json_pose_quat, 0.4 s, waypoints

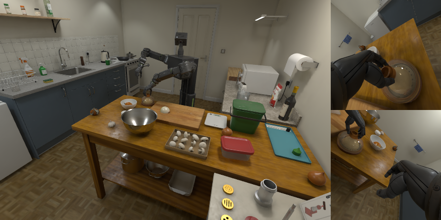R 477 -170 193, 0 0 -100, 87 50 1, 26, tips 13 13 105, 12 65 105, 5 36 62, -9 34 55, -18 32 50. L 520 114 97, 0 0 -100, -91 41 0, 34, tips 13 -17 104, 17 -63 105, 2 -63 105, -11 -56 102, -23 -58 92. Base. Camera 1203 1442 693, -50 -74 -46, -84 55 3
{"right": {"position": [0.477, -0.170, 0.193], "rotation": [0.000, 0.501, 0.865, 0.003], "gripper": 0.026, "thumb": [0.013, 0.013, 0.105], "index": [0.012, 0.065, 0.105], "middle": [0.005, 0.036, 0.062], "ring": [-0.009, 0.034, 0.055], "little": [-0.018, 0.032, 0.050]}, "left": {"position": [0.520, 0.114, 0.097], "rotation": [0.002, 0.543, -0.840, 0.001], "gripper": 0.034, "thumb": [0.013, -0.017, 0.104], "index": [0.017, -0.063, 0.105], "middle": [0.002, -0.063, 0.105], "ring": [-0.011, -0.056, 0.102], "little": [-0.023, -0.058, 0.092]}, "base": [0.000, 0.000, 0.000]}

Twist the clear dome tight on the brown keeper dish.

{"right": {"rotation": [0.001, 0.501, 0.865, 0.002], "gripper": 0.025, "thumb": [0.013, 0.012, 0.104], "middle": [0.006, 0.036, 0.063], "little": [-0.018, 0.033, 0.049]}, "left": {"position": [0.517, 0.115, 0.096], "rotation": [0.004, 0.213, -0.977, 0.004], "gripper": 0.019, "thumb": [0.015, -0.050, 0.092], "index": [0.017, -0.043, 0.099], "middle": [0.004, -0.051, 0.102], "ring": [-0.010, -0.051, 0.101], "little": [-0.023, -0.057, 0.092]}}
